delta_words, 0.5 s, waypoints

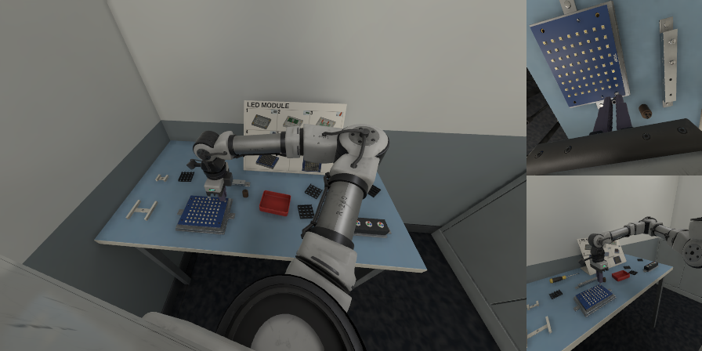R -146 511 384, 0 100 1, 9 -1 100, 8. Base. Camera 579, 0 72 69, 100 0 0

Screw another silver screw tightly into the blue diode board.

R left 9 down 4 near 83 tipaway 0 close 3 B500500500
